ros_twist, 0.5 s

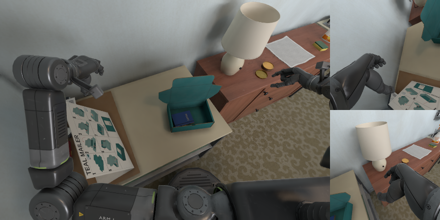R 505 -257 1101, 30 57 -76, 88 -47 0, 34, tips 15 13 124, 15 80 126, 6 44 74, -10 40 66, -22 39 59. L 424 527 1207, 19 23 -95, -92 38 -10, 77, tips 15 -1 125, 21 -93 126, 4 -93 125, -13 -94 122, -27 -93 108. Base. Camera 61 305 1629, 49 -6 -87, -5 -100 4

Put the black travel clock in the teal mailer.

right_twist: {linear: {x: -0.002, y: 0.000, z: 0.001}, angular: {x: 0.00, y: 0.00, z: 0.00}}
right_gripper: {position: 0.034}
right_thumb: {thumb_x: 0.000, thumb_y: 0.000, thumb_z: 0.000}
right_index: {index_x: 0.000, index_y: 0.000, index_z: 0.000}
right_middle: {middle_x: 0.000, middle_y: 0.000, middle_z: 0.000}
right_ring: {ring_x: 0.000, ring_y: 0.000, ring_z: 0.000}
right_little: {little_x: 0.000, little_y: 0.000, little_z: 0.000}
left_twist: {linear: {x: -0.074, y: 0.166, z: -0.098}, angular: {x: -0.04, y: 0.12, z: 0.24}}
left_gripper: {position: 0.078}
left_thumb: {thumb_x: 0.000, thumb_y: 0.000, thumb_z: 0.000}
left_index: {index_x: 0.000, index_y: 0.000, index_z: 0.000}
left_middle: {middle_x: 0.000, middle_y: 0.000, middle_z: 0.000}
left_ring: {ring_x: 0.000, ring_y: 0.000, ring_z: 0.000}
left_little: {little_x: 0.000, little_y: 0.000, little_z: 0.000}
cmd_vel: {linear: {x: 0.000, y: 0.000}, angular: {z: 0.000}}
